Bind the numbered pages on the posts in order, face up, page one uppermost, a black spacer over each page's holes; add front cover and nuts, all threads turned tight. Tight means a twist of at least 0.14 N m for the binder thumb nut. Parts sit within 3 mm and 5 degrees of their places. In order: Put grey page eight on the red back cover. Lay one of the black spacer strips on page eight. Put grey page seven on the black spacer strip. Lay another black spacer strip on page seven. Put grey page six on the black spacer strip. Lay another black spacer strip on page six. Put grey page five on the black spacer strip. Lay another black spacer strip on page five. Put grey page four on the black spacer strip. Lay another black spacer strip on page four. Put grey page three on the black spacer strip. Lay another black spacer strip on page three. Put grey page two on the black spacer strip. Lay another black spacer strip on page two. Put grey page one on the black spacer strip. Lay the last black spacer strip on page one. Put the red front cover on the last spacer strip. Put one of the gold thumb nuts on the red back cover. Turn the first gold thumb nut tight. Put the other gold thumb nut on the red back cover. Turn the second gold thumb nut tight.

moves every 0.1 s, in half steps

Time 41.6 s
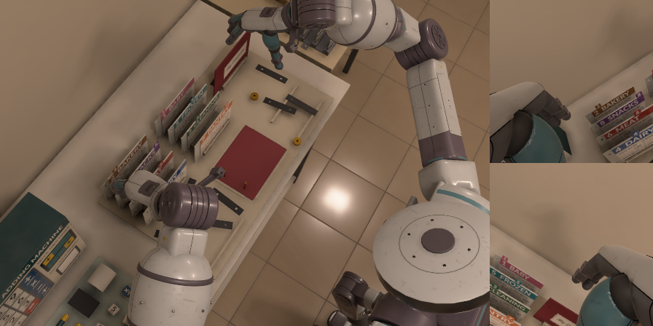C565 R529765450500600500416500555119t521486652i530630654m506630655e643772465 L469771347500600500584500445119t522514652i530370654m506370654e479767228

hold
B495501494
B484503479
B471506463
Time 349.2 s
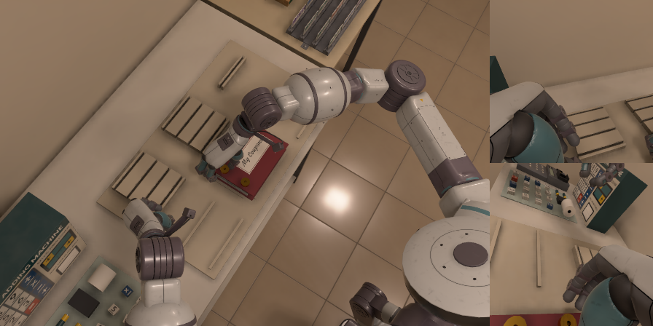C565 R510829394500600500411500455040t521525653i533586655m509586654e635797447 L472795349532589534583491446017t521461653i530424655m506424655e489790209

R496500480t502509499
R492500479t503511499
R488500481t503512499
R484500485t501514499
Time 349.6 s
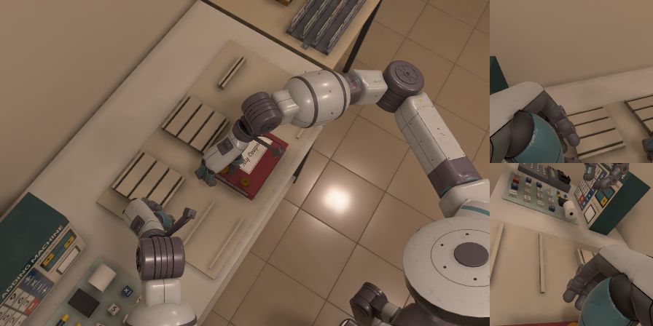C565 R509829391500600500411500455041t524524654i533586655m509586654e633797446 L472795349532589534583491446017t521461653i530424655m506424655e489790209

R481500491t498513498
R480500498t496510498
R480500504t495506498e486494495
R482500508t493502499e486496495
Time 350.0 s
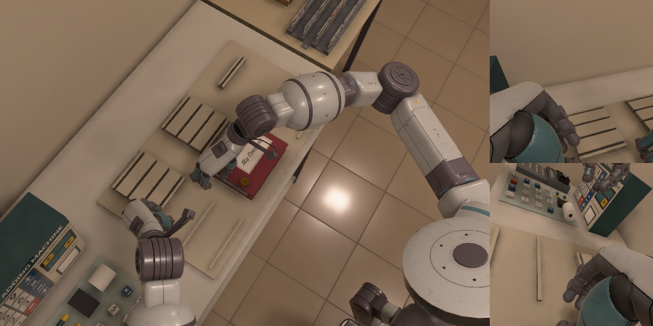C565 R505829389500600500411500455027t526538652i533586655m509586654e629796445 L472795349532589534584491446017t521461653i530424655m506424655e489790209

R484500512t493498500e491498498
R487502515t493495501e496498499
R491502519t494492501
R495502520t495490501
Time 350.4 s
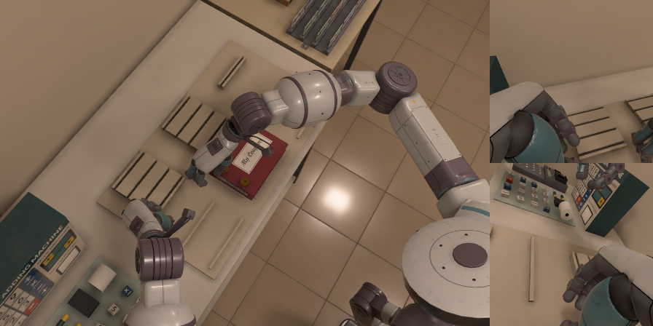C565 R503829391500600500411500455026t522540652i533586655m509586654e628796445 L472795349532589534584491446017t521461653i530424655m506424655e489790209

R500504521t496488502
R505504521t497486502
R511504521t498485502
R515502516t500485502
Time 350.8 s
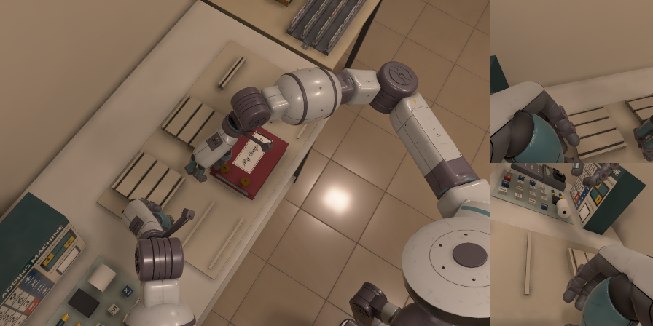C565 R503829395500600500411500455030t516536652i533586655m509586654e629796445 L472795349532589534584491446017t521461653i530424655m506424655e489790209

R518502510t503485502
R520502505t505490502
R518500498t506495501
R515500495t505500501
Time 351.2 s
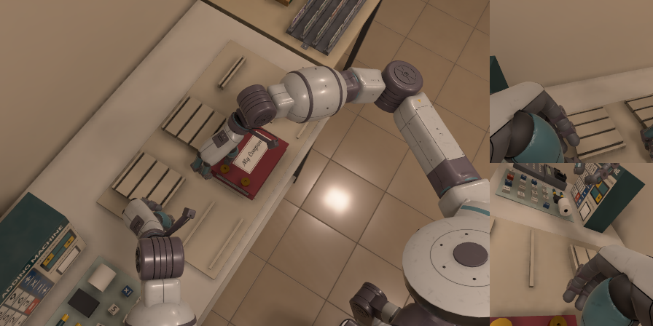C565 R506829397500600500411500455044t518522654i533586655m509586654e633797446 L472795349532589534583491446017t521461653i530424655m506424655e489790209

R514502494t504503500
R512502489t504505500
R508502485t504506500
R505502483t503507500
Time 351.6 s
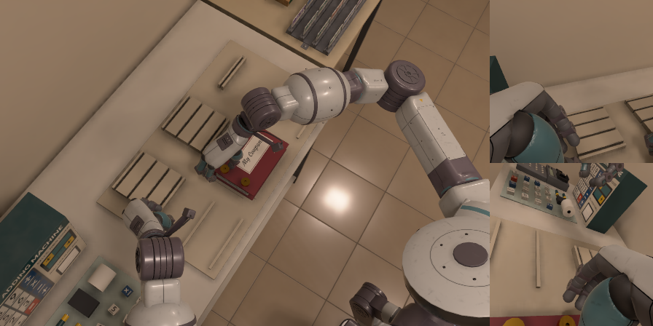C565 R509829394500600500411500455043t521522654i533586655m509586654e634797447 L472795349532589534583491446017t521461653i530424655m506424655e489790209

R498502482t503508499
R493502481t503509499
R489502482t502511499
R485502487t501512498
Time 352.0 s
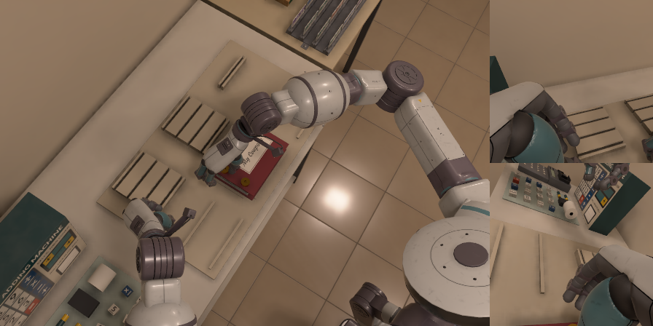C565 R509829391500600500411501455043t524523654i533586655m509586654e633797446 L472795349532589534584491446017t521461653i530424655m506424655e489790209

R483502492t499513498e486494495
R479500497t497512498
R479500502t495510498
R481502507t494505499
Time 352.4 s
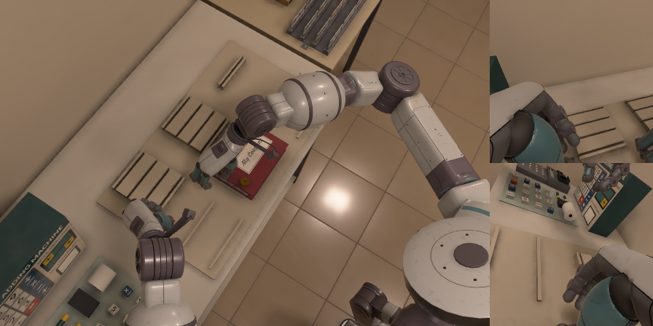C565 R505829389500600500411501455032t527534653i533586655m509586654e629796445 L472795349532589534584491446017t521461653i530424655m506424655e489790209

R482502514t492503499
R485502516t492499500
R491500519t493495500
R495500520t494492501
